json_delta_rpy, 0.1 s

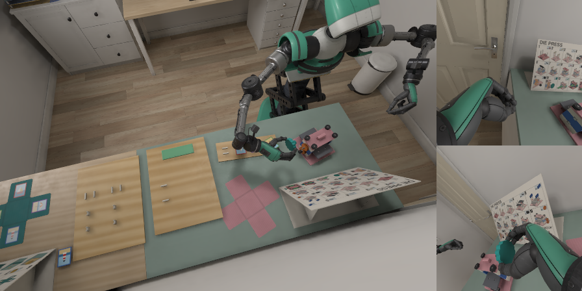R 575 -407 198, -23 93 -27, 97 24 -1, 49, tips 15 13 124, 24 78 125, 6 78 125, -10 43 56, -22 42 51. L 518 129 177, 16 -68 -72, -97 -24 1, 0, tips 15 -41 124, 24 -50 125, 7 -50 125, -10 -41 60, -21 -40 55. Base. Camera 890 -769 1021, -43 7 -90, 23 97 -4

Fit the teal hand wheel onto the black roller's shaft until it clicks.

{"right": {"grip": 0.36}, "base": {"forward": -0.2, "left": 13.0, "turn_left": 0.0}}
